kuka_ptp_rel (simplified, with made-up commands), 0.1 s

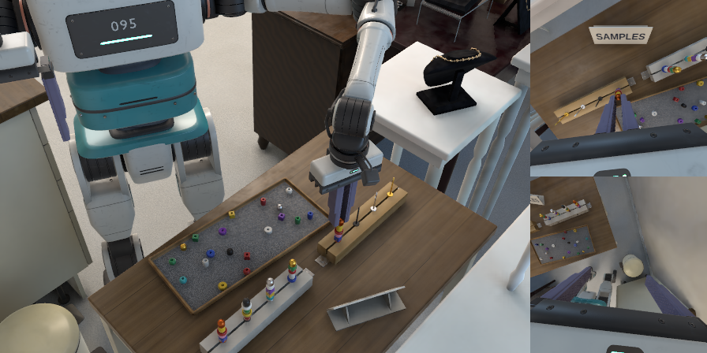R joints 142 36 -114 89 -50 101 -132, 424 -200 384, 0 0 -100, 0 -100 0, 128. L joints 104 53 -113 90 -82 79 44, 499 328 98, 0 0 -100, 17 -99 0, 12. Torso joints 389. Camera 1153 -36 966, -66 21 -72, 30 95 0

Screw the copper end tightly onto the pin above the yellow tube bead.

R: PTP_REL {A1 0.02, A2 -0.02, A3 0.02, A4 -0.15, A5 0.02, A6 0.10, A7 -0.08}
L: PTP_REL {A1 -0.20, A2 -0.45, A3 0.30, A4 -0.74, A5 0.16, A6 0.66, A7 -9.08}
L: GRIP(8.3)
